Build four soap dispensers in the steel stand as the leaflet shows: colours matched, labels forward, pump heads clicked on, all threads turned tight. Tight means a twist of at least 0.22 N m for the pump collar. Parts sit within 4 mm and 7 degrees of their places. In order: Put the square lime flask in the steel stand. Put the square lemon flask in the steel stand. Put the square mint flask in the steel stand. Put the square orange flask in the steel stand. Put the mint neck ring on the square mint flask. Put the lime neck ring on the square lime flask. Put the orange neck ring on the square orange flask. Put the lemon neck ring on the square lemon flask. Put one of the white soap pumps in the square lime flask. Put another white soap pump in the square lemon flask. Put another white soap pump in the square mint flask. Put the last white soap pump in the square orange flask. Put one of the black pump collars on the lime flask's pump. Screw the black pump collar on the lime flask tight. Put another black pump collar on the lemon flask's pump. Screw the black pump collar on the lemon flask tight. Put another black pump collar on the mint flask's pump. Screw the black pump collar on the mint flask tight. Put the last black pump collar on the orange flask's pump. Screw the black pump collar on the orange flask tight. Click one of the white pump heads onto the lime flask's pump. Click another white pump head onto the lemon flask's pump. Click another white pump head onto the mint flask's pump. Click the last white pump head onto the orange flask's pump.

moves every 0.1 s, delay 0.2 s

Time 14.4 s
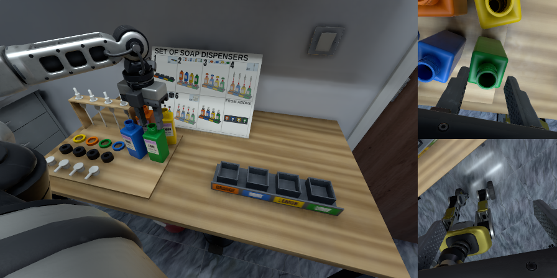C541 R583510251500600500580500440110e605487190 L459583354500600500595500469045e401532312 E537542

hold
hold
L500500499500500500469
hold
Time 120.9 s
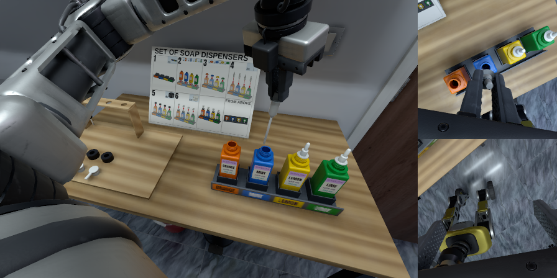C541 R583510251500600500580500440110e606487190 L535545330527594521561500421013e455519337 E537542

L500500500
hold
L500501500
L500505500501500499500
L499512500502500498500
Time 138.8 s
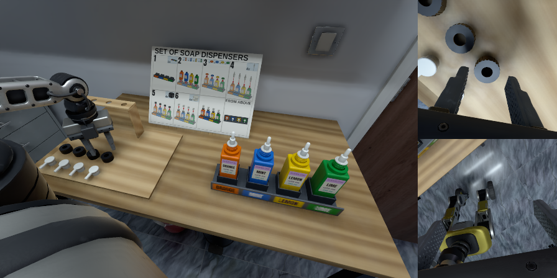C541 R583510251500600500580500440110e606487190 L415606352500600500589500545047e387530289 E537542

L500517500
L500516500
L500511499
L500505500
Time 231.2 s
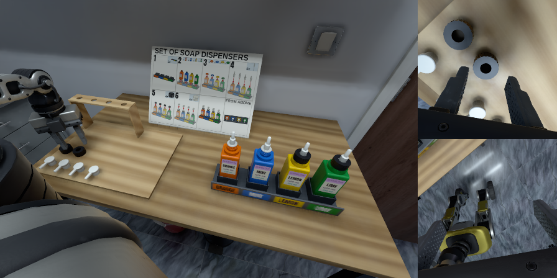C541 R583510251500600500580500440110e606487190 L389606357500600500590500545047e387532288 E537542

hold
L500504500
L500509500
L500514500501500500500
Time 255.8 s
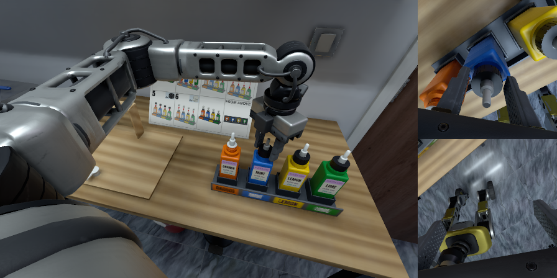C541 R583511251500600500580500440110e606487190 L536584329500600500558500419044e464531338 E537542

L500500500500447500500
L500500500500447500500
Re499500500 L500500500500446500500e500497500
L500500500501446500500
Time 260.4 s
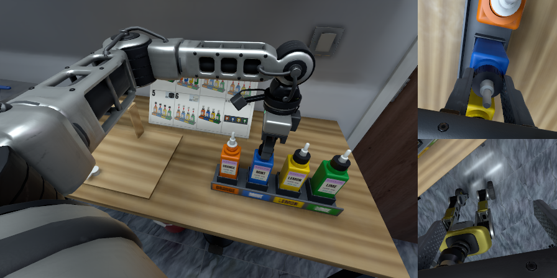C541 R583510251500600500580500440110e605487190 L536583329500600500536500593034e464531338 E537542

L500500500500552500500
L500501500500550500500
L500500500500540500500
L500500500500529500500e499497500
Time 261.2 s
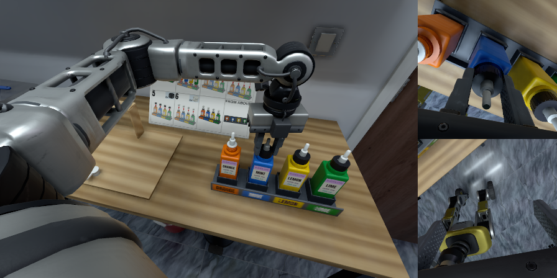C541 R583511251500600500580500440110e605487190 L536584329500600500600500501034e464531338 E537542

L500500500500523500500
L500500500501523500500
L500500500501524500500
L500500500500497500500
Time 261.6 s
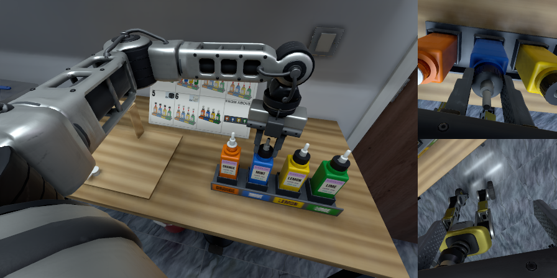C541 R583511251500600500580500440110e605487190 L536584329500600500593500464034e464532338 E537542

L500500500499487500504
hold
L500500500500499500500
hold
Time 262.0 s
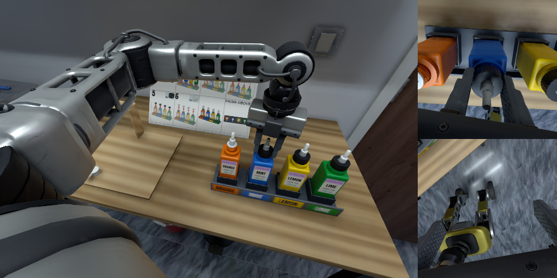C541 R583511251500600500580500440110e605487190 L536584329500600500592500462034e464532338 E537542

L500500500500500500500
L500500500500506500500
L500500500500514500500
L500500500500519500500
L500500499500520500500
L500500499500514500500
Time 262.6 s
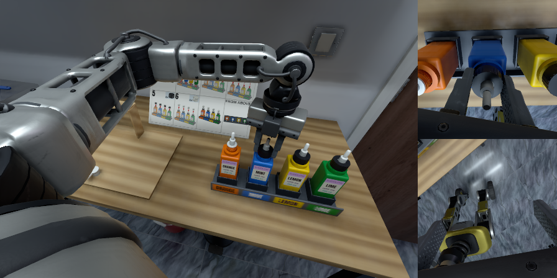C541 R583511251500600500580500440110e605487190 L536584329500600500587500450034e464532338 E537542

L500500500
hold
hold
L500500500500501500513
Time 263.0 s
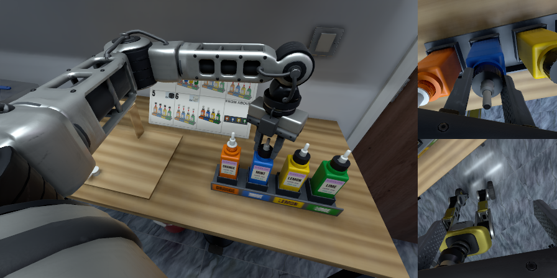C541 R583511251500600500580500440110e605487190 L536584329500600500578500438034e464532338 E537542

hold
hold
hold
L500497500
L500492500
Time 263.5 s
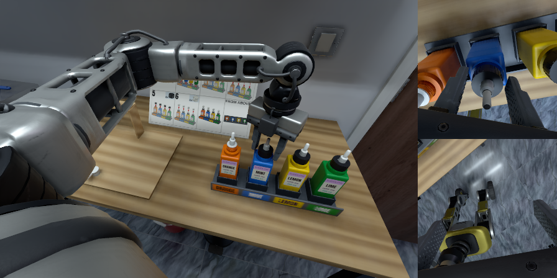C541 R583511251500600500580500440110e605487190 L536584329500600500578500437047e464532338 E537542

L499483500
L496472501500499500500
L489468502500498500500
L480472504500497500500
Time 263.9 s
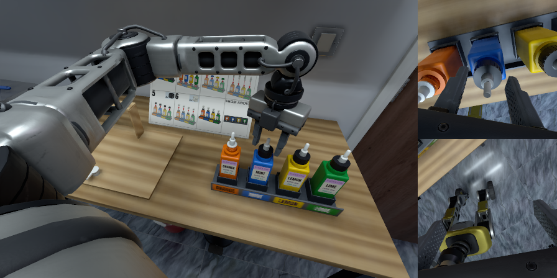C541 R583511251500600500580500440110e605487190 L535580329500600500578500437047e464530338 E537542

L469479506500493501500
L459487508500489500500
L452495510500488500500
L449500510499488501500e448500491
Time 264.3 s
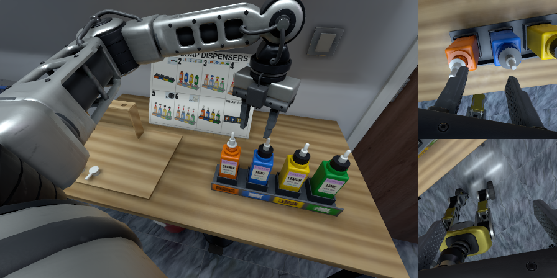C541 R583511251500600500580500440110e605487190 L527568331500600500581500442047e456525338 E537542

L449504510499489501500
L451507509500490500500
L452509509500489500500
L453512509500487501500
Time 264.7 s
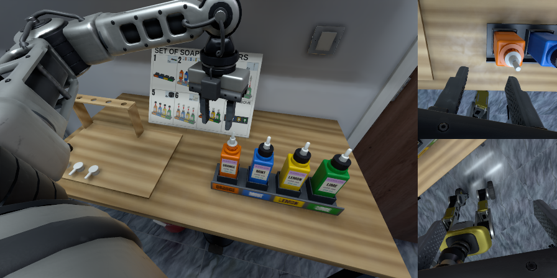C541 R583510251500600500580500440110e605486190 L502567336501600500591499459047e434525334 E537542

L453514509500487501500
L452515510500488501500
L451515510500488500500
L451515509500488500500
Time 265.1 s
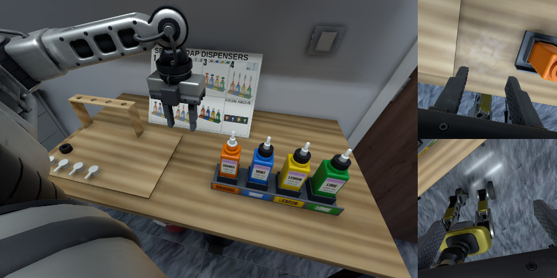C541 R583510251500600500580500440110e605486190 L481572340500600500597500477047e414529324 E537542

L451515509500489501500
L452515510500489501500
L452515510500488500500
L451516509500488500500
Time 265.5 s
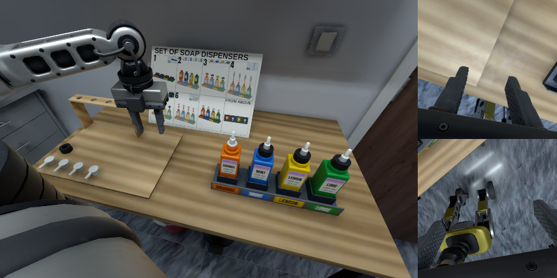C541 R583510251500600500580500440110e605486190 L462578343500600500600500493047e398532309 E537542

L451516509500488500500
L452515509500488501500
L452515510500489501500e490500479
L451515510500489500500e492502482
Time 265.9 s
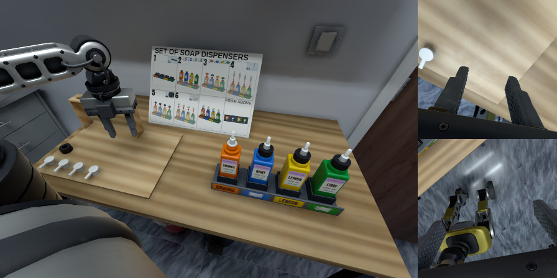C541 R583510251500600500580500440110e605486190 L437586348501600500599499514047e390531295 E537542

L451515509501488500500e493501484
L451515509501488501500e495500488
L451515509500488501500e497500493
L452515510500489500500e498500497
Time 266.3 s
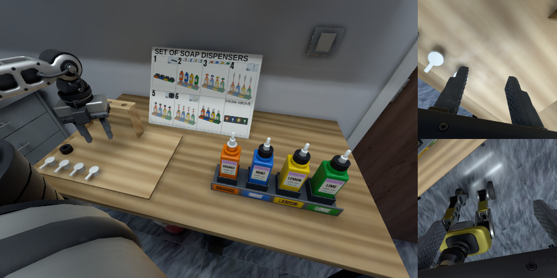C541 R583511251500600500580500440110e605487190 L415594352500600500595500531047e387532287 E537542

L452515510500489500500e499500501
L452515509500488501500e500501504
L454515509501489501500e502502507
Re500501500 L459513509501490500500e503504510
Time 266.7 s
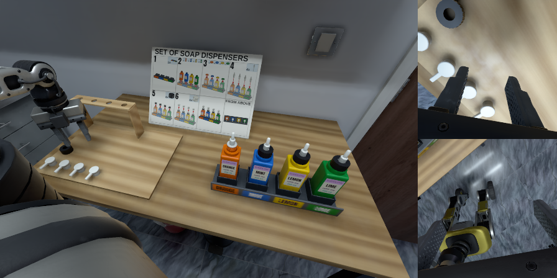C541 R583511251500600500580500440110e605487190 L393600356501600499588500548047e386532285 E537542

L467510507500492500500
L479506505500495501500
L488503502501497501500
hold
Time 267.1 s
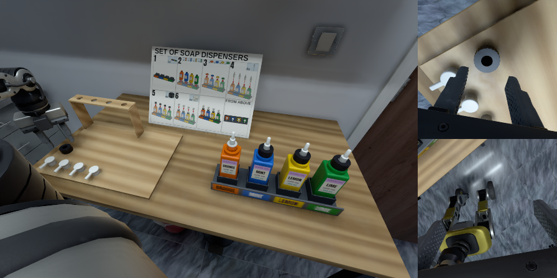C541 R583510251500600500580500440110e605487190 L377605359501600500581500559047e388533290 E537542

L499500500
hold
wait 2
L501505502499500500500
L501510504499501500500
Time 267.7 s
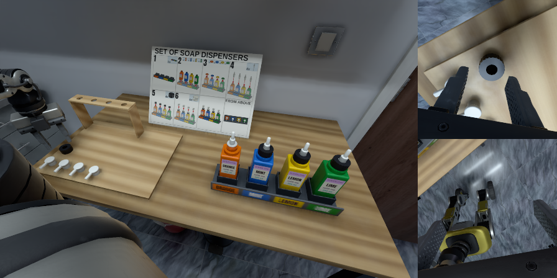C541 R583510251500600500580500440110e605487190 L375606359500600501580500561047e388533290 E537542

L501514504
L501517503
L500516501
L500512500
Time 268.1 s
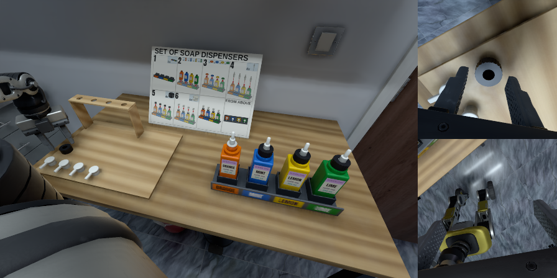C541 R583510251500600500580500440110e605487190 L375609360500600500580500560047e389534293 E537542

L500506500
hold
hold
L500500500500500500475
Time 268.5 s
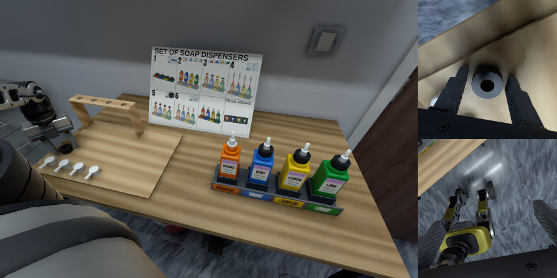C541 R583510251500600500580500440110e605487190 L375615361500600500580500560047e390534296 E537542

hold
hold
hold
hold
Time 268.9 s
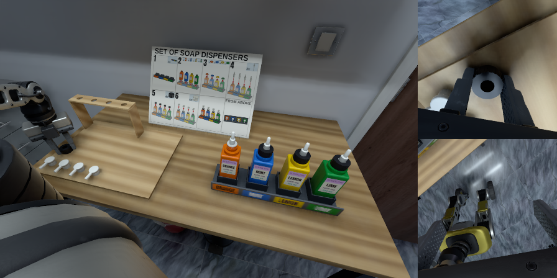C541 R583510251500600500580500440110e605487190 L375615361500600500580500560034e390534296 E537542

hold
L501493500
L503487500
L509483498500498500500
L519481496500496500500
L533481493500492500500e495499486
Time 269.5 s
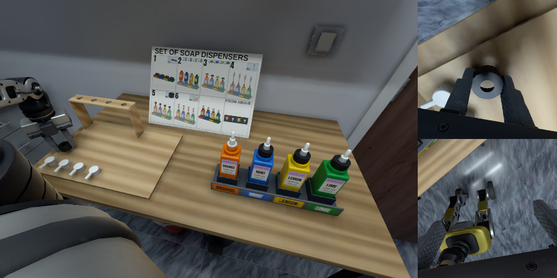C541 R583510251500600500580500440110e605487190 L376611361500600500580500560034e390534294 E537542

L545483491499488500500e495501487
L550484490500487500500
L551484490500487499500
L552484490499487499500
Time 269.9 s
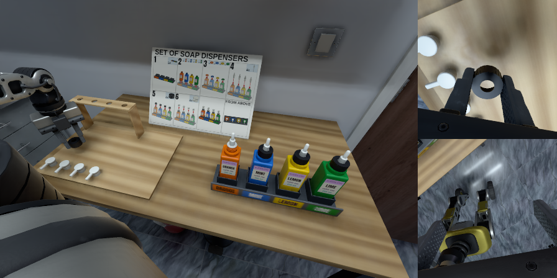C541 R583511251500600500580500440110e605487190 L393604358499600500571501571034e387533288 E537542

L552485489499487500500
L551485490500487500500e502501508
L551484490500487499500e504503511
L552483490499487499500e506502516
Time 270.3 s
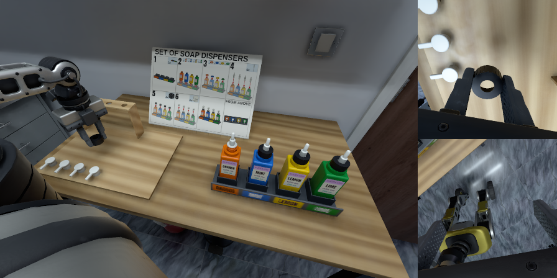C541 R583511251500600500580500440110e605487190 L412598354499600500557501582034e387532288 E537542

L552484490499487499500e508501521
L551484490500486500500
L551484490500486500500
L551484490500487500500
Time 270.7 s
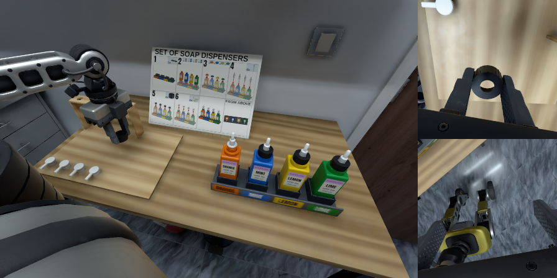C541 R583511251500600500580500440110e605487190 L435590349500600499540501592034e390533294 E537542

L551485490500487500500
L551484490500487499500
L552484490500487499500
L552484490500487500500
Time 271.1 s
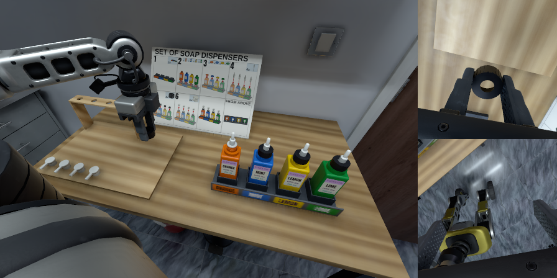C541 R583511251500600500580500440110e605487190 L461582345500600500518500598034e397532307 E537542

L551484490500487500500
L551484490500487500500e542490530
L550484490500486500500
L545486491500485499500
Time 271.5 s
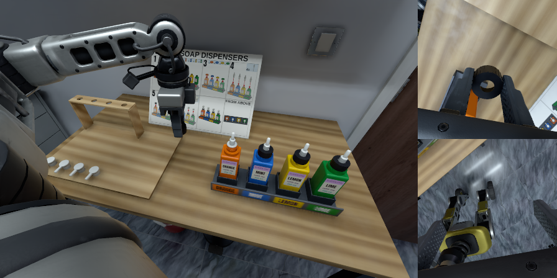C541 R583511251500600500580500440110e605487190 L484575340500600500499500600034e412531323 E537542

L540489492500485499500
L539491493500489500500
L539494493500494500500
L530497494500496499500
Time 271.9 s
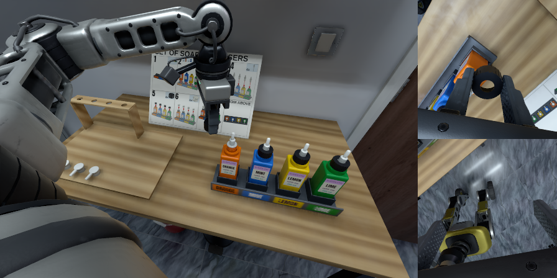C541 R583511251500600500580500440110e605487190 L504569336500600500477500597034e431527333 E537542

L518499496500497499500
L508500498
hold
hold
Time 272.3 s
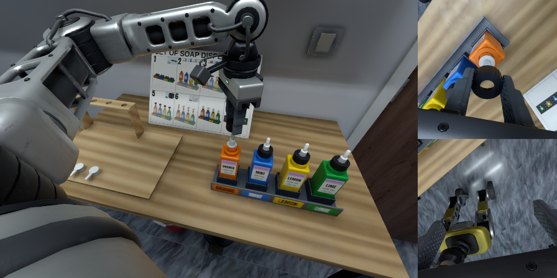C541 R583511251500600500580500440110e605487190 L515568334500600499472501596034e443525337 E537542

hold
L499505500
L499511500
L500514500
L500514500
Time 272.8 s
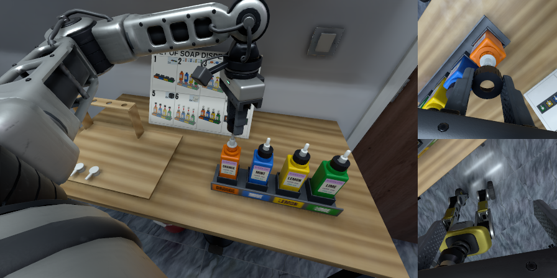C541 R583511251500600500580500440110e605487190 L515569334500600499472501596034e444525337 E537542

L500514500
L500514500
L500514500
L500514500
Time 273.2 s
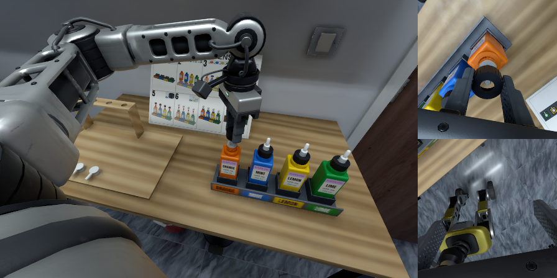C541 R583511251500600500580500440110e605487190 L515575334500600499472501596034e443528337 E537542

L500513500
L500511500
hold
L500501500
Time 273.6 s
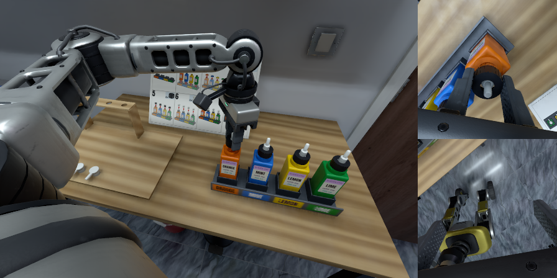C541 R583511251500600500580500440110e605487190 L515581334500600499472501596034e443531337 E537542

hold
hold
L500502500500522500504e500498500
L500502500500545500500
L500502500500553500500
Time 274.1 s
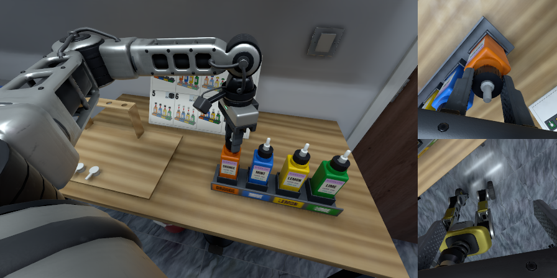C541 R583511251500600500580500440110e605487190 L515582334500600499472501596034e443531337 E537542

L500502500500554500500
L500502500500554500500
L500502500500554500500e500499499
L500502500499554500500
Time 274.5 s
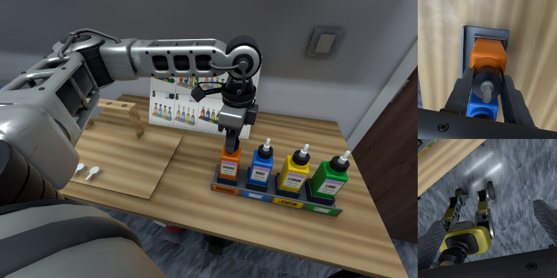C541 R583511251500600500580500440110e606487190 L515583334500600500544500590034e443532337 E537542

L500502500499554500500
L500502500500554500500
L500502500500554500500
L500502500500554500500e500499500
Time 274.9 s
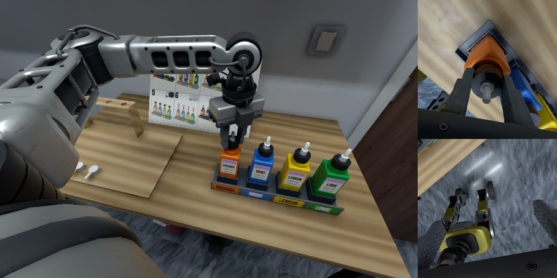C541 R583510251500600500580500440110e605486190 L515581334500600500595500530034e443530337 E537542

L500502500499554500500
L500502500499554500500
L500502500500554500500
L500502500500554499500
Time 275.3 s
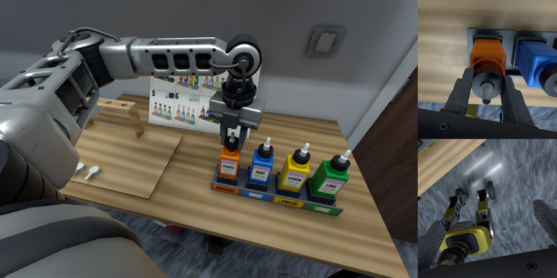C541 R583510251500600500580500440110e605487190 L515582334500600500592500460034e443531337 E537542

L500502500500550500500e500500500
L500502500500531500500
L500501500500511500500
hold
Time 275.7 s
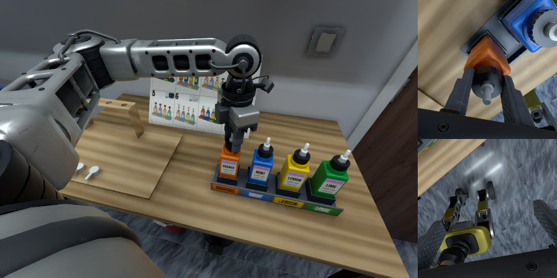C541 R583511251500600500580500440110e605487190 L515583334500600500526500403034e443532337 E537542

hold
L500501500499500500510
hold
L500501500500500500500
